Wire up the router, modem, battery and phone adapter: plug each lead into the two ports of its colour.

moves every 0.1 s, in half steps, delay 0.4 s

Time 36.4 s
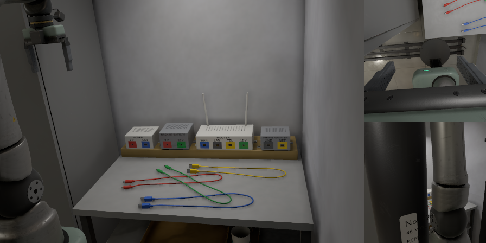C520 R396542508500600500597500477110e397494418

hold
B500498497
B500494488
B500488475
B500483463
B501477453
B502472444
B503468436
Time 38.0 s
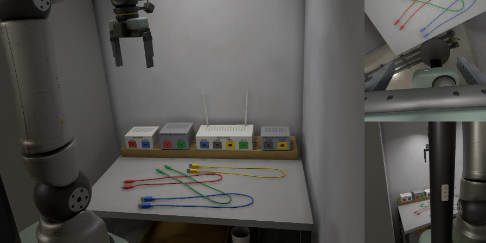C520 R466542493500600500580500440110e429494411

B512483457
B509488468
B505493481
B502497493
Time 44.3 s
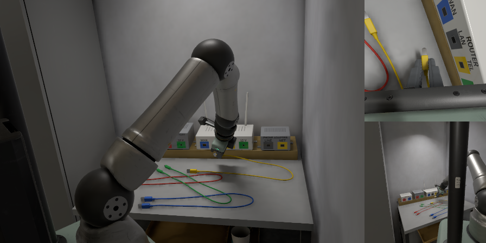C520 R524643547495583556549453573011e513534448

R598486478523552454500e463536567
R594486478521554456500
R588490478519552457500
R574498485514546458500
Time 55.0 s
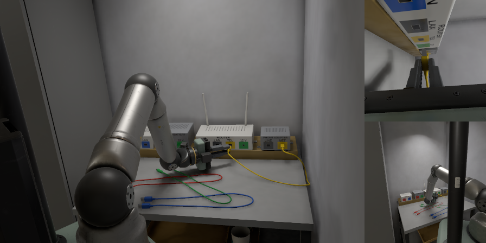C520 R531639551596502529502400500011e465560489

hold
hold
hold
R500500502
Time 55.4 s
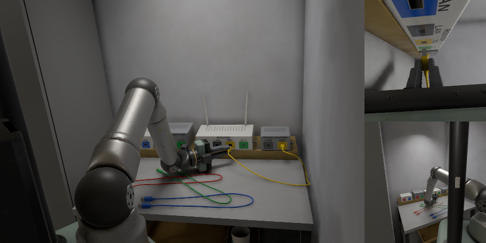C520 R531640552596500529500400501011e464562490

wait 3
R501500502
R505498505
R506498508502500499500
R504500509
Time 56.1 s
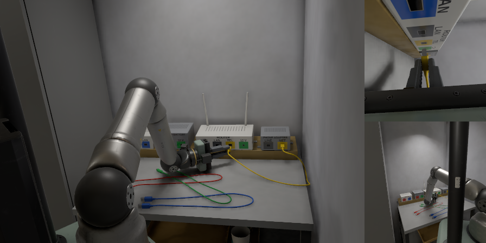C520 R531640552596500529500400501011e464562490

R502500511
R502500511
R502500511
R503500511500498500500
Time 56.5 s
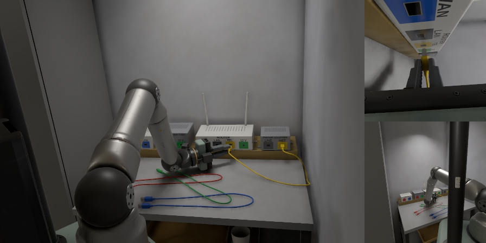C520 R532640553596499529499400500011e465563490

R505500512
R505500514500498500500
R505500514
R506500516
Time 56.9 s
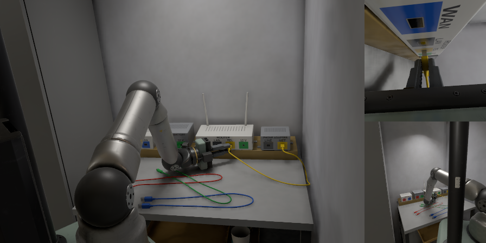C520 R532640556596499530499400500011e465564491

R506500518
R507498520
R506498518
hold
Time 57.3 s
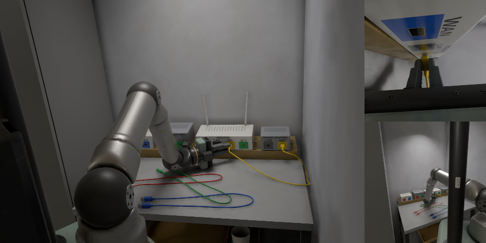C520 R532640557596499530499400500011e465565491

hold
R504500509
R503500503500498500513
R502500500
hold
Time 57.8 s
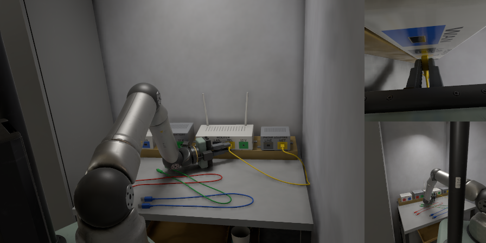C520 R532640558596499529499400500011e465566491

hold
hold
hold
R493498496
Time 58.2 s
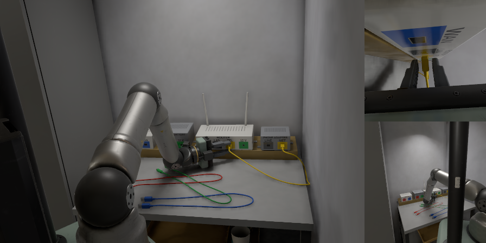C520 R533640558596499529499400500024e465566491

R484496490501500502500
R474490481502500509500
R469484476503500515500
R469472476506494528500
R470468478507486541500
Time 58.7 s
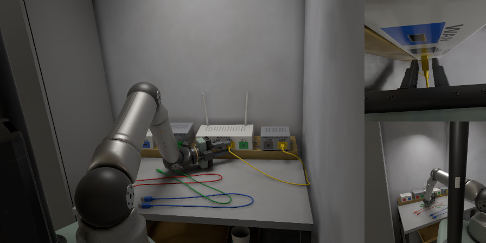C520 R532639558595499530499400500024e465565491

R466474486505476547500
R455488497502466550500
R443500505500456549500e541416432
R435508507498452549500
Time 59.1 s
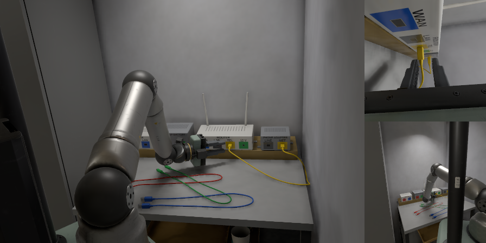C520 R525636553594511532512401498024e464553487

R430514508494454550500
R424514506488456549503
R423514502482460549500
R422514500476466548500
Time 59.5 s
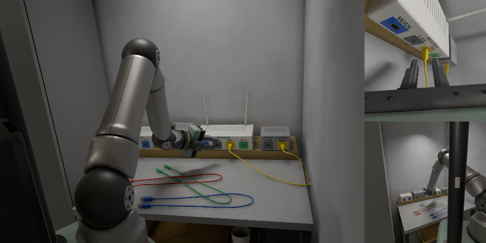C520 R515632552573541554547412503024e471531473

R420514499468470546500
R418514499462472544500
R415512496459476543500
R419510493456480539500
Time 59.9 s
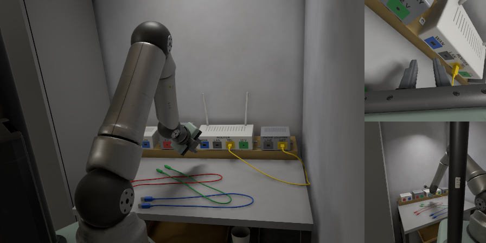C520 R499635552533567566571436530027e480522461

R438508491460486527500
R459506492471492518500
R479502495484496508500
hold
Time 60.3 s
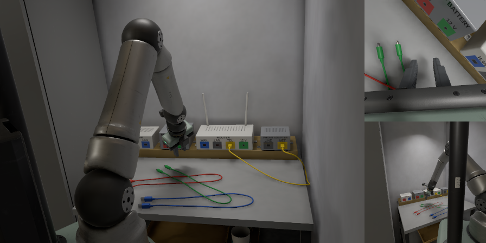C520 R481638551494588548578474557027e471521463

hold
hold
hold
R497518503
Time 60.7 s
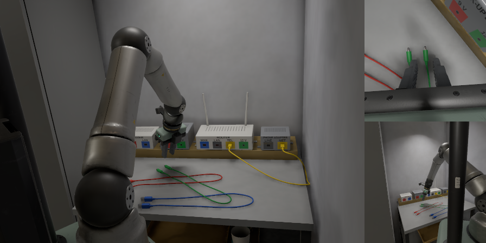C520 R471639550478594526575500566027e465525469

R496538507
R495554511
R493558511502502500500
R494546507
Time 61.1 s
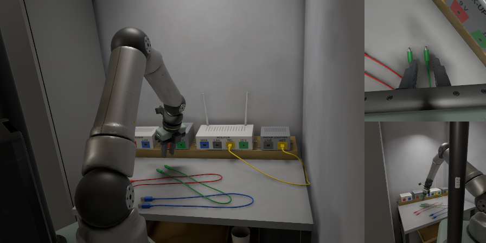C520 R471640550478594526575500566027e465525469

R499528504
R500514502
hold
hold
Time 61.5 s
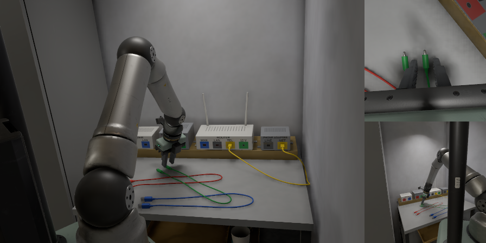C520 R470652552478594526576500565027e466532474

R500498498500500500473
hold
R500500500
hold
hold
